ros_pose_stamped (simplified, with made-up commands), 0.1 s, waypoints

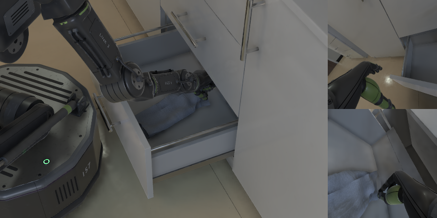R 426 -455 139, 17 -30 -94, 99 5 16, 0, tips 14 41 125, 16 52 126, 6 43 71, -10 40 62, -21 39 57. L 358 -34 394, 0 0 -100, -100 0 0, 96, tips 15 12 123, 21 -106 124, 4 -106 125, -13 -107 122, -28 -104 102. Camera -762 -859 1420, 62 29 -73, 41 -91 -2
right_pose: {position: {x: 0.4259, y: -0.4545, z: 0.1394}, orientation: {x: 0.688, y: 0.704, z: -0.047, w: 0.167}}
right_gripper: {position: 0.0000}
right_thumb: {thumb_x: 0.0143, thumb_y: 0.0410, thumb_z: 0.1246}
right_index: {index_x: 0.0165, index_y: 0.0523, index_z: 0.1257}
right_middle: {middle_x: 0.0062, middle_y: 0.0434, middle_z: 0.0708}
right_ring: {ring_x: -0.0098, ring_y: 0.0401, ring_z: 0.0622}
right_little: {little_x: -0.0208, little_y: 0.0390, little_z: 0.0566}
left_pose: {position: {x: 0.3579, y: -0.0339, z: 0.3938}, orientation: {x: -0.707, y: 0.707, z: 0.000, w: 0.001}}
left_gripper: {position: 0.0960}
left_thumb: {thumb_x: 0.0150, thumb_y: 0.0120, thumb_z: 0.1231}
left_index: {index_x: 0.0211, index_y: -0.1056, index_z: 0.1242}
left_middle: {middle_x: 0.0040, middle_y: -0.1062, middle_z: 0.1253}
left_ring: {ring_x: -0.0126, ring_y: -0.1069, ring_z: 0.1215}
left_little: {little_x: -0.0282, little_y: -0.1044, little_z: 0.1022}

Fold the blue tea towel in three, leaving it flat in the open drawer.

right_pose: {position: {x: 0.4245, y: -0.4522, z: 0.1205}, orientation: {x: 0.691, y: 0.702, z: -0.045, w: 0.167}}
right_gripper: {position: 0.0009}
right_thumb: {thumb_x: 0.0152, thumb_y: 0.0468, thumb_z: 0.1228}
right_index: {index_x: 0.0176, index_y: 0.0475, index_z: 0.1236}
right_middle: {middle_x: 0.0062, middle_y: 0.0434, middle_z: 0.0692}
right_ring: {ring_x: -0.0100, ring_y: 0.0403, ring_z: 0.0624}
right_little: {little_x: -0.0210, little_y: 0.0402, little_z: 0.0556}
left_pose: {position: {x: 0.3578, y: -0.0339, z: 0.3938}, orientation: {x: -0.707, y: 0.707, z: 0.000, w: 0.001}}
